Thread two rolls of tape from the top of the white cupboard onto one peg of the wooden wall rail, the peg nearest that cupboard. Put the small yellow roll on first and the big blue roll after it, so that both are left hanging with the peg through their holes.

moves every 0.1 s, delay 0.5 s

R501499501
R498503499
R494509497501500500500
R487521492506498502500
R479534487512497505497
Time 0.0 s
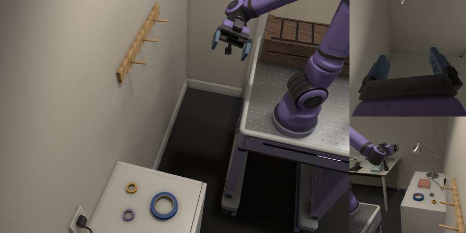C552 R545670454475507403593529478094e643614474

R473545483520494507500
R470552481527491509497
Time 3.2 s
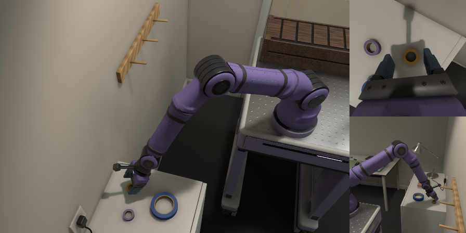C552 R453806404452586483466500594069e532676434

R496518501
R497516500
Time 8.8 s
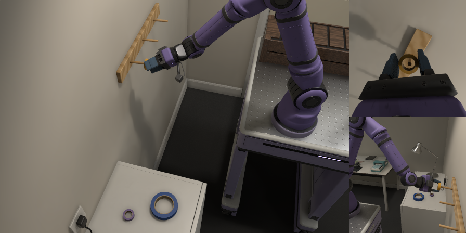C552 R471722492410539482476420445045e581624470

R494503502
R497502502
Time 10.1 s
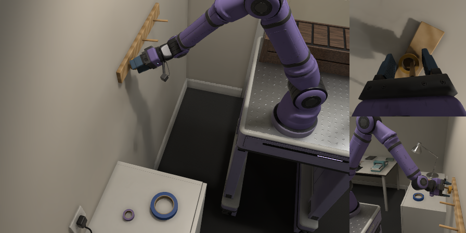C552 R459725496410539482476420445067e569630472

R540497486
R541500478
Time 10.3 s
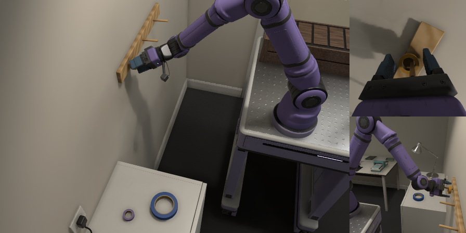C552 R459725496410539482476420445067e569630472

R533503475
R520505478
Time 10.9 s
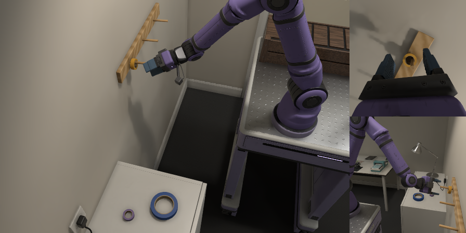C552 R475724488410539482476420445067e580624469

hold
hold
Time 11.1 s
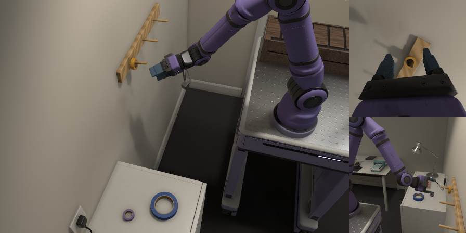C552 R480726483410539482476420445067e583623467

hold
R502498502
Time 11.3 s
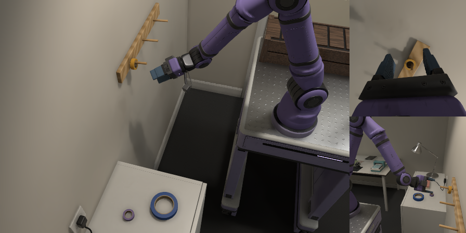C552 R480726482410539482476420445067e583623466

hold
R502498501
hold
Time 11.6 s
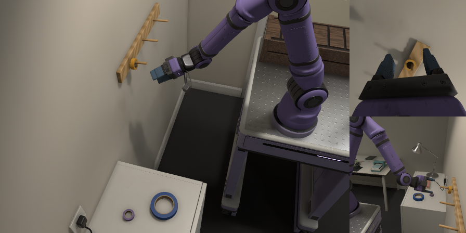C552 R480726481410539482476420445067e583623466

hold
R502503495
R503509487498501500500
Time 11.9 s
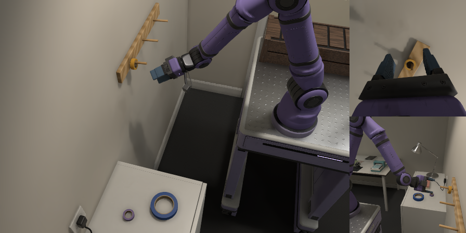C552 R480726482410539482476420445067e583623466

R505519476493503496500
R506527466488506492496
R506532459483509489500e487507488
R507535455480511486496
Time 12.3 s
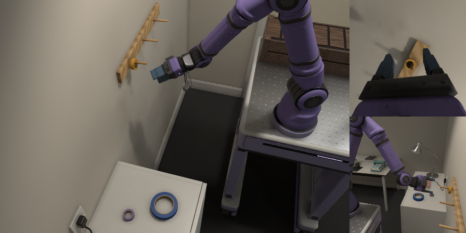C552 R480726482410539482476420445067e583623466

R508535454479512484500
R509536451479512483497
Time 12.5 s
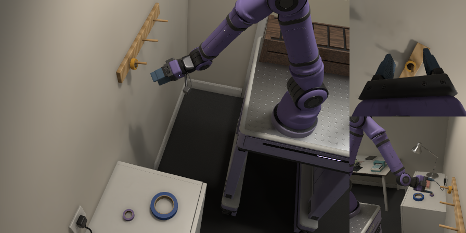C552 R481728479410539482476419446067e582623465

R510534452481513484500
R511534453482514484500
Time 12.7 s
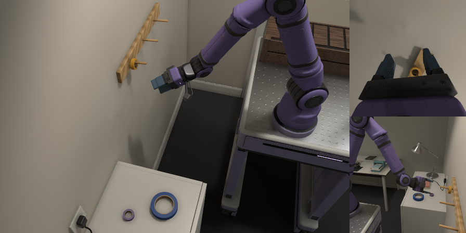C552 R482734472411543482469417454064e579625462

R512533452482514483500
R512532451482515483495
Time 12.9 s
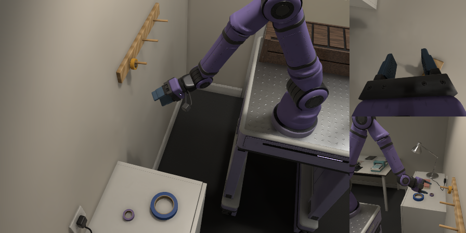C552 R483742462415549483457415470060e576626460

R511531451484515484500
R512531451485516484497e483517482
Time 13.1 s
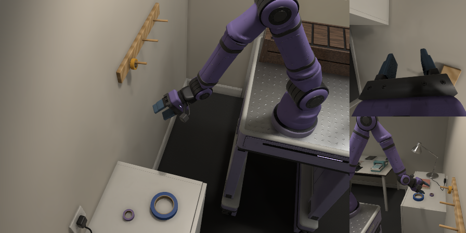C552 R485750451420557482444418489057e572629456

R513531450484517484500e482519481
R512530452485517485500e483521479
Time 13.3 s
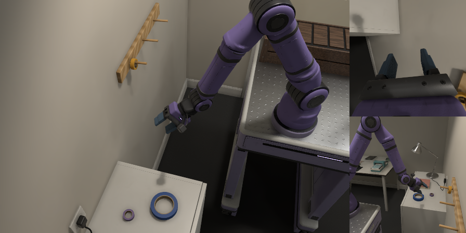C552 R487758441425564483434425506057e569631451

R511530452486518486500
R510532452486519486500
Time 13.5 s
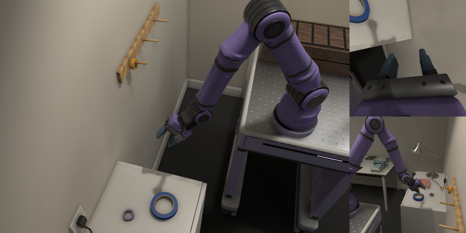C552 R489766429432571482427436524052e566634447

R509534453486520487500
R507534457487519488500
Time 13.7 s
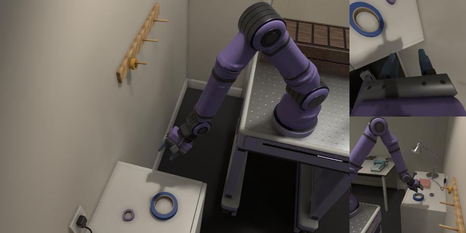C552 R492773418439577481424449540049e562638442

R504532464490515492500
R502527472494509495500
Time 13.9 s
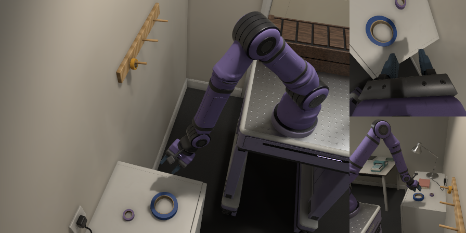C552 R494780407446582480425464555049e558643437

R500519482497505498500
R500511490
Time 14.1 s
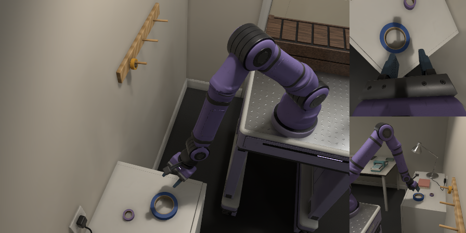C552 R496787396452585479431478569049e554649431

R501504496499500500500
hold
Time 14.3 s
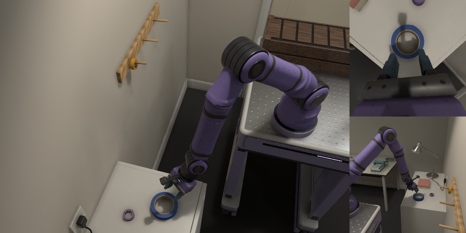C552 R498795387457587478442492581049e550655426

R500499502
hold
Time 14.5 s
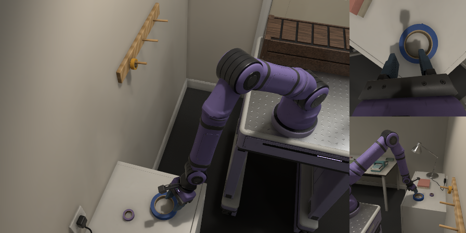C552 R498802380459588477448498585049e547661421

R501499500
R498502499
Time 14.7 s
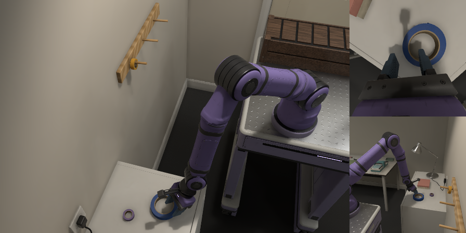C552 R498805377458588477450499586049e546664419

R495508498
R493513497
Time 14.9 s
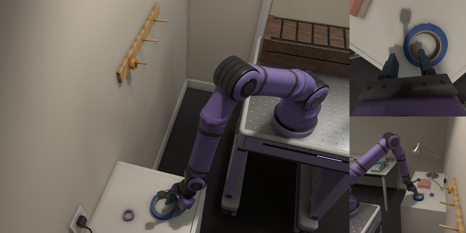C552 R498805377459588476450500586049e546665420

R492516497500499500500
R495515498
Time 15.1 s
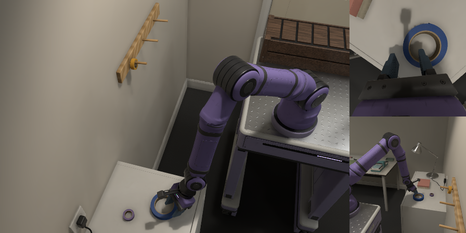C552 R498805377459588476450500586049e546665420

R497511498
R499507499
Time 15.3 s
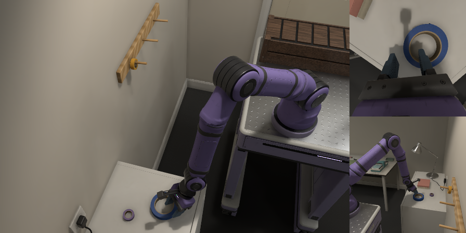C552 R498805377459588476449500586049e545666419

R499504500
R500502500
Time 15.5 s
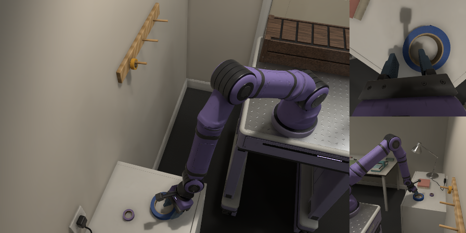C552 R495809376459588476449500586049e543669419

hold
hold
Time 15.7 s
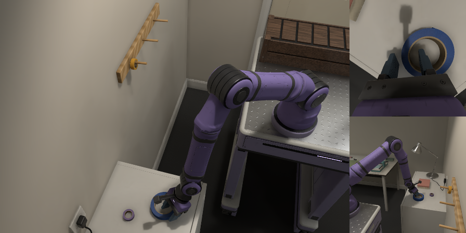C552 R494813376459588476449500586049e541672418

R501498500500500500464
hold
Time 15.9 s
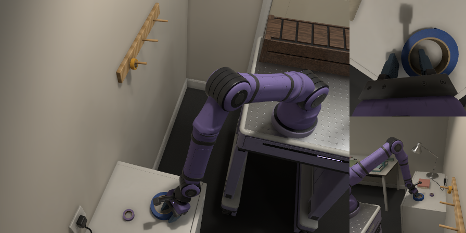C552 R493815375459588476449500586049e540674418

hold
R501499501
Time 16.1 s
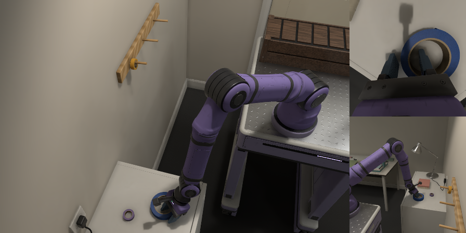C552 R493816375459588476449500586048e540675417

hold
hold
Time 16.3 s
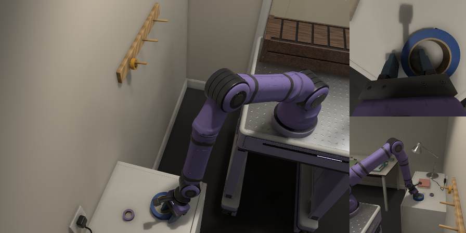C552 R493816375459588476449500586048e540675417

R501495501
R501489501
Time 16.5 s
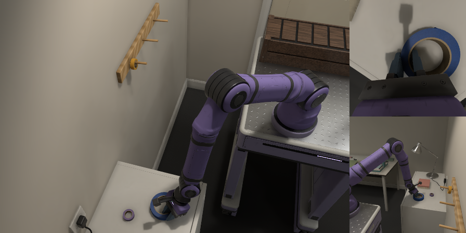C552 R493816375459588476449500586023e540675417

R501476500
R501463500
R501450501
R501442503
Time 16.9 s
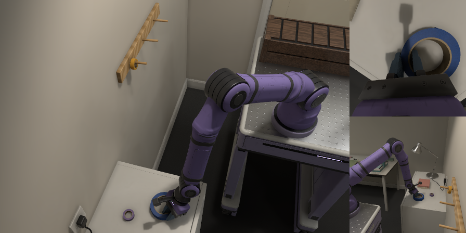C552 R493816375459588476449500586023e540675418

R501438510
R502441520
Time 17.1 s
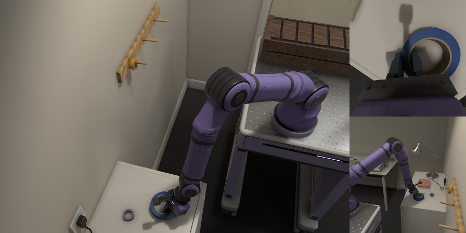C552 R493814375459588476449500586023e541673418

R502448532501499501500
R503455543503496503500
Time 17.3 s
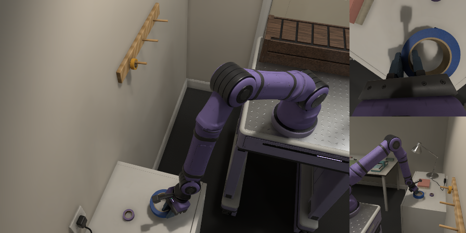C552 R493806375459588476449500586023e545667418

R503462551507491506500
R502467554511487509500
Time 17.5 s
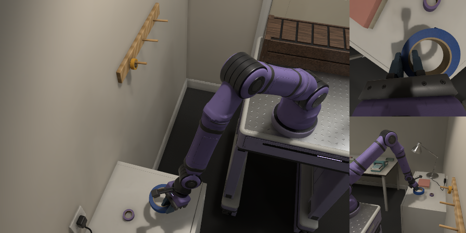C552 R493794375459588476449500586023e552658418

R501471556512485512500
R501473558512484514500e515480542
